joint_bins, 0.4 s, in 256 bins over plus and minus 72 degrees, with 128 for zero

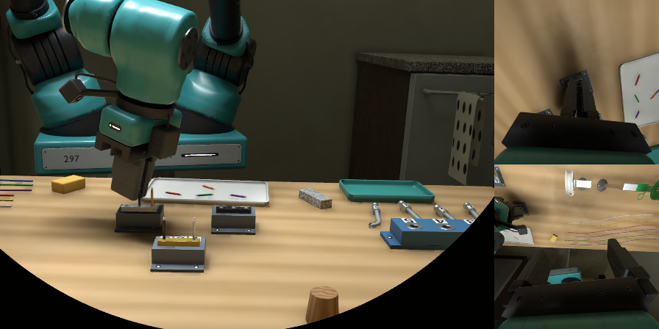R joints -8 27 82 -21 75 14, 643 -309 1145, 0 0 -100, 0 -100 0, 94. L joints -25 62 71 -5 60 -104, 682 -69 874, -17 -18 -97, -72 69 0, 6. Camera 1346 -107 1067, -93 27 -24, 27 96 3

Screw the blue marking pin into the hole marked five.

128 128 128 128 128 128 255 128 123 139 125 106 195 22
